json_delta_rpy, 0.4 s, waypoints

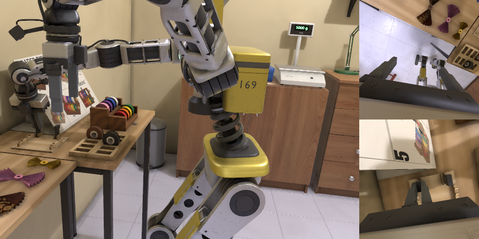R 591 -184 51, -6 -34 -94, -99 15 0, 11. L 363 233 268, 0 0 -100, 0 -100 0, 110. Base. Camera 160 914 458, -6 -95 -31, -100 4 6

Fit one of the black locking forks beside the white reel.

{"right": {"position": {"x": -2.0, "y": 0.1, "z": 16.0}, "rotation": {"roll": 0.0, "pitch": -0.1, "yaw": 0.5}, "grip": 0.00}, "left": {"position": {"x": 0.2, "y": -1.1, "z": 0.0}}}
